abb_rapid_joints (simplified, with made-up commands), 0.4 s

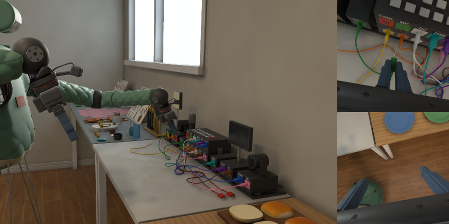R joints 102 116 -79 144 -83 83 -162, 395 -525 352, 41 8 -91, 20 -98 0, 110. L joints 64 51 -65 108 53 -89 65, 827 295 151, 40 10 -91, 25 -97 0, 10. Torso joints 634. Base. Camera 498 -1392 549, 17 97 -17, 99 -17 2
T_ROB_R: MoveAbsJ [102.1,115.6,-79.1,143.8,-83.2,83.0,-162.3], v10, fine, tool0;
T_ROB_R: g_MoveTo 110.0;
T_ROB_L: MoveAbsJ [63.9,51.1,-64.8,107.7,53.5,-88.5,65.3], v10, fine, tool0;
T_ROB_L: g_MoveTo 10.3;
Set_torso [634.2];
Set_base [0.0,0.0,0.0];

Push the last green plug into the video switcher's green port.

T_ROB_R: MoveAbsJ [102.1,115.7,-79.1,143.8,-83.1,83.0,-162.3], v10, fine, tool0;
T_ROB_L: MoveAbsJ [63.3,49.0,-65.5,101.6,52.8,-84.2,59.3], v150, fine, tool0;
T_ROB_L: g_MoveTo 0.3;
